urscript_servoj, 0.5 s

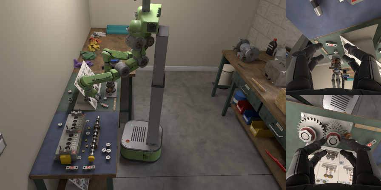R joints -40 -26 61 76 123 143 52, 348 27 962, 0 -1 -100, -37 93 -1, 38, tips 18 -27 146, 18 27 147, -18 27 146, -18 -27 146. L joints 42 -19 82 32 132 153 -114, 373 373 972, -9 -41 -91, 98 -21 0, 55, tips 19 36 146, 18 -36 146, -18 -35 146, -18 35 147. Torso joints 826. Base. Camera -120 1704 2023, 7 -81 -58, -99 -11 5
servoj([-0.7016, -0.4571, 1.0587, 1.3191, 2.1553, 2.4972, 0.9128]) # right
rq_move(178) # right
set_thumb([0.018, -0.027, 0.146]) # right
set_index([0.018, 0.027, 0.147]) # right
set_middle([-0.018, 0.027, 0.146]) # right
set_ring([-0.018, -0.027, 0.146]) # right
servoj([0.7274, -0.3315, 1.4342, 0.5561, 2.3053, 2.6652, -1.9852]) # left
rq_move(143) # left
set_thumb([0.019, 0.036, 0.146]) # left
set_index([0.018, -0.036, 0.146]) # left
set_middle([-0.018, -0.035, 0.146]) # left
set_ring([-0.018, 0.035, 0.147]) # left
set_torso([0.826])
set_base([0.000, 0.000, 0.0000])

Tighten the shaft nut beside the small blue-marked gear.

servoj([-0.7564, -0.5691, 1.2329, 1.2025, 2.2420, 2.3769, -0.1015]) # right
set_index([0.018, 0.028, 0.146]) # right
set_middle([-0.018, 0.026, 0.146]) # right
set_thumb([0.019, 0.035, 0.146]) # left
set_index([0.018, -0.035, 0.146]) # left
set_ring([-0.018, 0.034, 0.147]) # left
set_base([0.000, 0.000, 0.0001])
